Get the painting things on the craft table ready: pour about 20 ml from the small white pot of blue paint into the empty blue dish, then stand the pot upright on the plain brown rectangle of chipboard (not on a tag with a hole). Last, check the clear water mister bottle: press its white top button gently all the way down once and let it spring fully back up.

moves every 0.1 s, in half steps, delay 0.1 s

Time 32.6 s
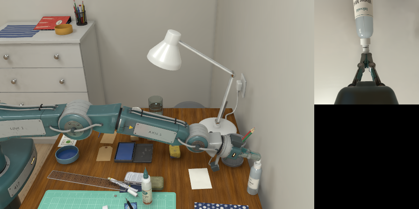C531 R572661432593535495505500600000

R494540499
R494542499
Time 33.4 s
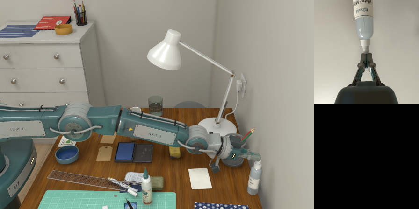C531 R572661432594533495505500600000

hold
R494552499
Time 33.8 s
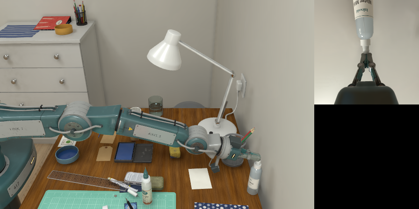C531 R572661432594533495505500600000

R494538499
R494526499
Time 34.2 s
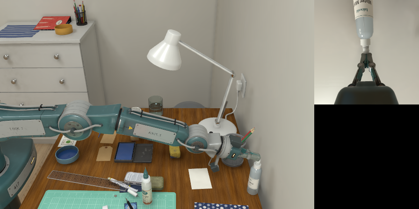C531 R572661432594535495505500600000

R494478499500500510500
R490460500501500513526
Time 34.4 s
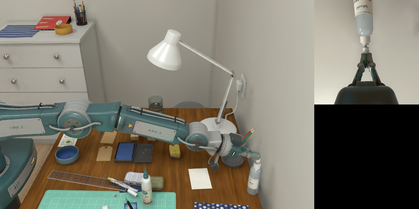C531 R571659432592539495505501600010

R471448500501500515500
R449458501502500521500
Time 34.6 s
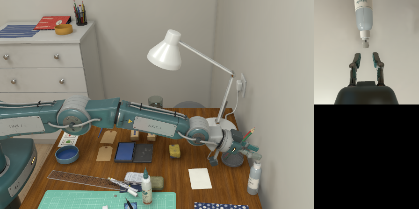C531 R570655433591542496505500600032

R436466502501500523526
R423468503502500527500
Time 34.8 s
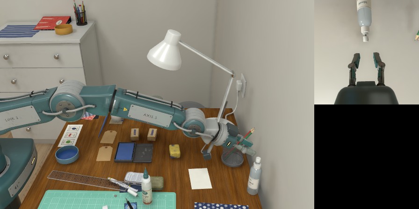C531 R564652433587549496505500600034

R407468504503500533531
R411470503501500531500
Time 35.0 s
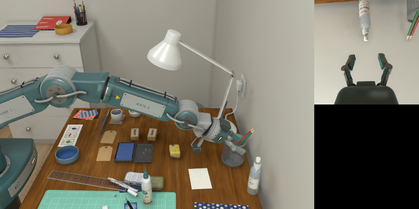C531 R556648433582558496505500600062

R430476501501500525500
R457486501500500516500
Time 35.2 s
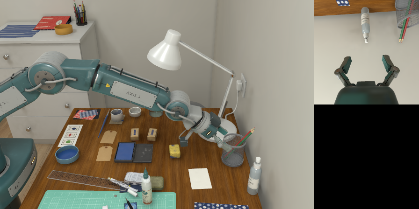C531 R547646434575566496505500600069

hold
hold
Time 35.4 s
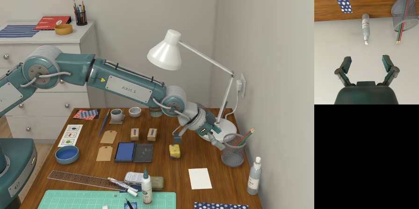C531 R543645434572569496505500600069

hold
hold
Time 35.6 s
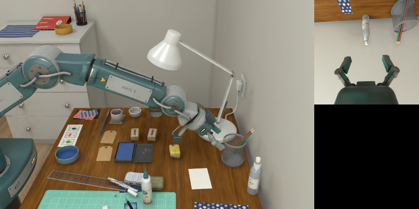C531 R543645434572569496505500600069

hold
hold
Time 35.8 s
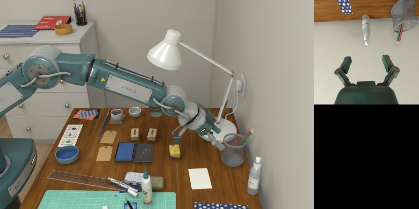C531 R543645434572570496505500600069

R499498496
hold
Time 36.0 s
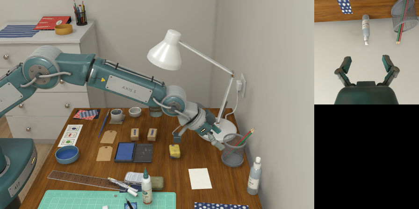C531 R543645434572570496505500600069

hold
hold
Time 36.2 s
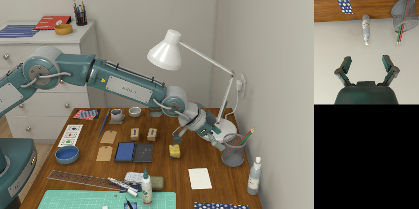C531 R543645433572570496505500600069

hold
hold
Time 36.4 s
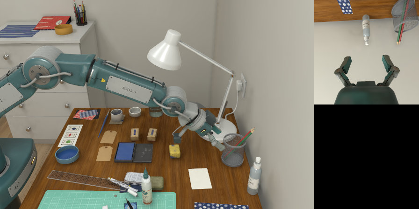C531 R543645433572570496505500600069

hold
hold
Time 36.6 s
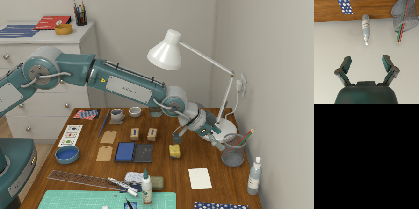C531 R543645433572570496505500600069

hold
hold
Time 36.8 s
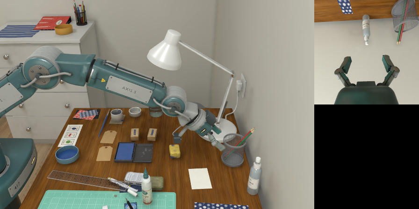C531 R543645433572570496505500600069

hold
hold
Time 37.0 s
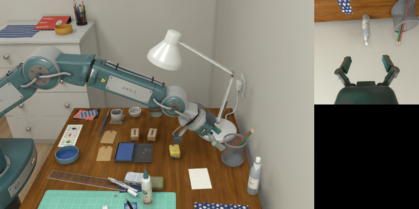C531 R543645433572570496505500600069

hold
hold
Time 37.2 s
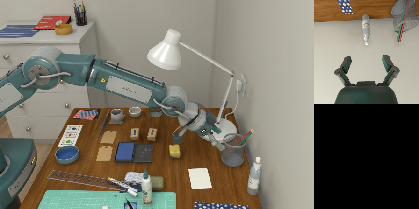C531 R543645433572570496505500600069

hold
hold
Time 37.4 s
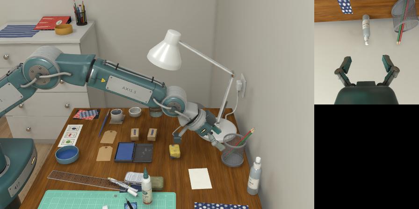C531 R543645433572570496505500600069

done
